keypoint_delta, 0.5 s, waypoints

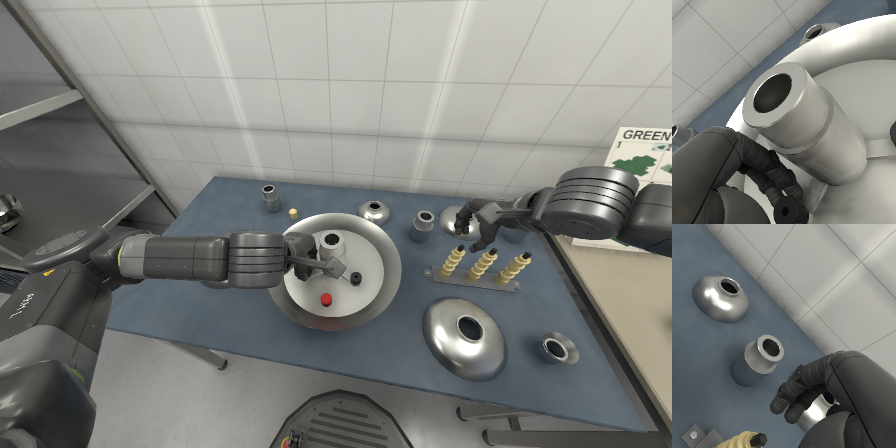R 281 391 309, 0 100 0, -8 0 100, 34, tips 15 22 125, 24 71 125, 7 71 125, -10 40 66, -21 39 59. L -78 442 268, 0 100 0, -17 0 -99, 16, tips 15 -30 125, 25 -60 126, 6 -63 125, -10 -43 56, -22 -42 51. Base. Head 10 39. Camera 556, -2 74 68, 100 3 0

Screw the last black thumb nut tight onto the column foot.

R501500500500499496499499504t499499500i500500500m500500500r500500500l500500499 L501499500498499496499499505t500501500i500498500m500498500r500500500l501501501 B500500500
